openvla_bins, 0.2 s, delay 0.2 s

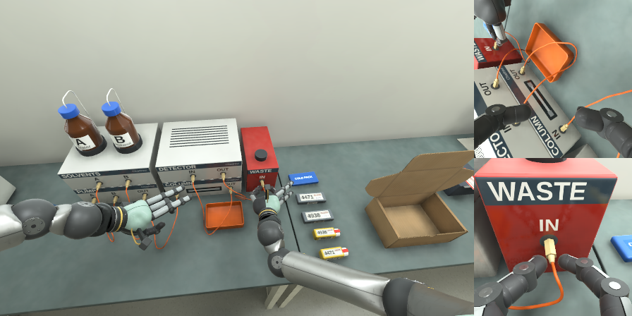R 103 117 861, 2 -45 89, 99 -9 -7, 11, tips 0 -15 145, 23 103 129, 0 13 147, -23 101 130. L -201 177 666, 56 19 81, -60 77 23, 40, tips 0 30 129, 23 -102 129, 0 -28 130, -23 -98 133. Base. Camera 798, 0 -66 -75

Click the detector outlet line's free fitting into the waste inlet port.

128 128 128 128 128 128 0 128 130 127 128 127 129 128 123 126 128 128 128 128 128 128 128 128 128 81 128 128 128 128 128 128 128 128 128 128 128 128 128 128 128
